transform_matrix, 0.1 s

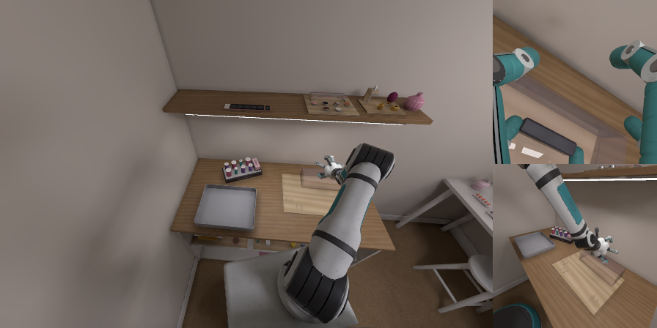R 655 -490 989, 79 -24 -57, -44 -86 -25, 114, tips 0 -64 147, 61 -20 147, 38 52 147, -38 55 147, -62 -22 147. Base. Camera 21 168 1823, 67 -13 -73, -19 -98 0
matrix: 0.432 -0.442 0.786 0.655 -0.450 -0.861 -0.237 -0.490 0.782 -0.251 -0.571 0.989; gripper: 0.114; thumb: 0.000 -0.064 0.147; index: 0.061 -0.020 0.147; middle: 0.038 0.052 0.147; ring: -0.038 0.055 0.147; little: -0.062 -0.022 0.147
base: 0.000 0.000 0.000

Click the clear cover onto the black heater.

matrix: 0.433 -0.442 0.785 0.656 -0.450 -0.861 -0.237 -0.489 0.781 -0.251 -0.572 0.993; gripper: 0.099; thumb: 0.000 -0.065 0.147; ring: -0.038 0.040 0.146; little: -0.053 -0.010 0.146
